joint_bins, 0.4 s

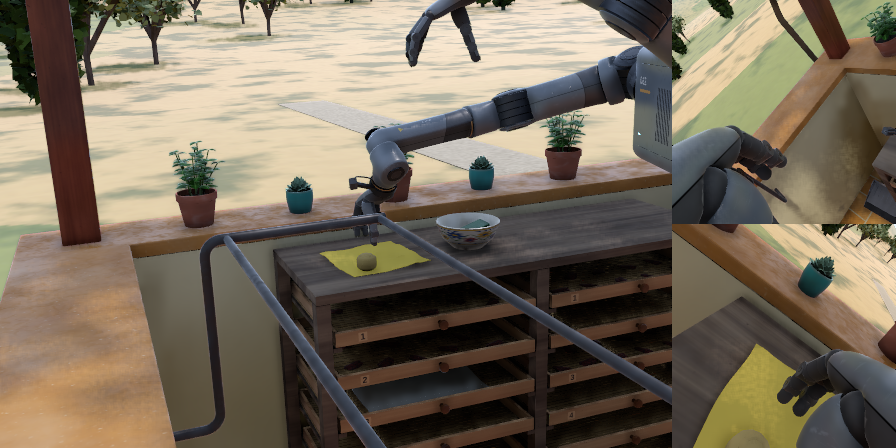R joints 67 32 -59 43 -144 83 -83, 719 -248 92, 4 2 -100, 34 -94 0, 70, tips 16 3 124, 28 90 124, 6 90 125, -13 40 67. L joints 109 63 -66 88 -93 90 -130, 555 69 528, 0 0 -100, -100 0 0, 96, tips 17 13 122, 29 -106 123, 6 -107 125, -18 -107 121. Torso joints 797. Camera 702 1551 602, 5 -97 -26, -100 -4 -5

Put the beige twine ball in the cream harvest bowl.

127 118 123 110 129 115 128 170 128 131 128 128 125 128 128 126 128 128 128 128 128 128 128 128 128 128 128 255 128 128 128 128 128 128 128 128 128 128 128 128 128
